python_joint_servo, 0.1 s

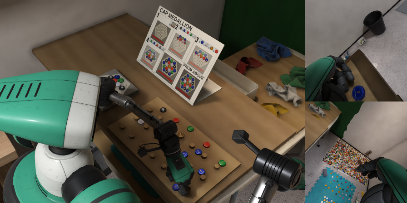R joints 34 107 13 103 106 -87 16, 409 -422 1225, 0 0 -100, 100 0 0, 96, tips 15 -12 123, 21 106 124, 4 106 125, -13 107 122, -28 104 102. L joints 77 21 -80 108 77 -63 -10, 360 -122 877, 1 3 -100, 6 100 3, 24, tips 16 -20 106, 17 -74 108, 6 -44 74, -10 -40 66, -22 -39 60. Torso joints 221. Base. Camera -70 -586 1914, 41 58 -70, 82 -57 0
right.servo_j([0.592, 1.861, 0.228, 1.790, 1.852, -1.520, 0.277])
right.gripper.move(0.096)
right.move_thumb(0.015, -0.012, 0.123)
right.move_index(0.021, 0.106, 0.124)
right.move_middle(0.004, 0.106, 0.125)
right.move_ring(-0.013, 0.107, 0.122)
right.move_little(-0.028, 0.104, 0.102)
left.servo_j([1.352, 0.365, -1.399, 1.887, 1.351, -1.097, -0.181])
left.gripper.move(0.024)
left.move_thumb(0.016, -0.020, 0.106)
left.move_index(0.017, -0.074, 0.108)
left.move_middle(0.006, -0.044, 0.074)
left.move_ring(-0.010, -0.040, 0.066)
left.move_little(-0.022, -0.039, 0.060)
torso.move(0.221)
base.move(0.000, 0.000, 0.000)

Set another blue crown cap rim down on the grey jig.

left.servo_j([1.335, 0.366, -1.411, 1.880, 1.335, -1.081, -0.190])
left.move_thumb(0.016, -0.019, 0.106)
left.move_ring(-0.010, -0.040, 0.065)
